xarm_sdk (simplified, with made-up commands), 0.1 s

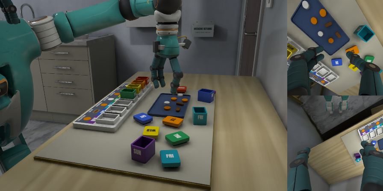R 370 -36 307, 0 0 -100, 0 100 0, 126, tips 0 -75 146, 12 74 147, -12 74 147. L 504 381 100, -1 -1 -100, 94 -33 -1, 57, tips 0 38 145, 12 -37 147, -12 -37 147. Base. Camera 923 -162 310, -65 69 -33, 73 68 -3
right.set_servo_cartesian([370.4, -36.0, 307.3, 180.0, 0.1, 179.9])
right.set_gripper_position(850)
right.move_thumb(0.0, -74.9, 145.6)
right.move_index(11.5, 73.6, 146.7)
right.move_middle(-11.5, 73.6, 146.7)
left.set_servo_cartesian([504.4, 380.8, 100.1, -179.7, 0.5, 70.5])
left.set_gripper_position(385)
left.move_thumb(0.0, 37.5, 145.3)
left.move_index(11.5, -36.7, 146.6)
left.move_middle(-11.5, -36.6, 146.8)
base.move(0.0, 0.0, 0.0)

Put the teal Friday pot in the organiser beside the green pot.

right.set_servo_cartesian([370.4, -36.0, 307.3, 179.9, 0.0, 179.9])
left.set_servo_cartesian([553.6, 387.3, 99.5, -180.1, 0.1, 55.2])
left.set_gripper_position(387)
left.move_index(11.5, -37.0, 146.6)
left.move_middle(-11.5, -37.0, 146.8)
base.move(0.1, 0.0, 0.0)
